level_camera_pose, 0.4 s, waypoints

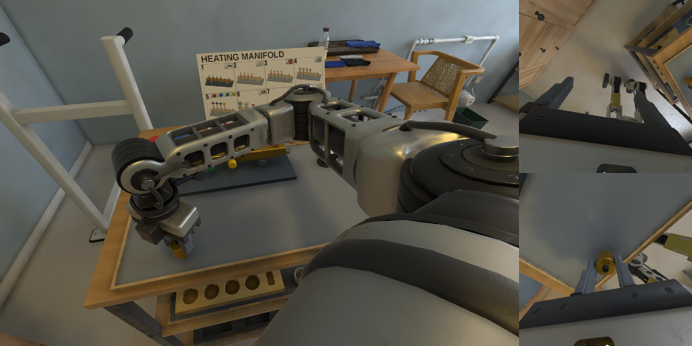R -162 408 226, 0 100 0, 92 0 -39, 33. L -425 193 -60, 0 100 0, 69 0 73, 110. Base. Head -47 43. Camera 1266, 0 69 73, 100 0 0
R459602307500600500592500461033 L394548235500600500569500573110 B500500500 E500500

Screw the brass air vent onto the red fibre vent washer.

R468584323501600500600499493027
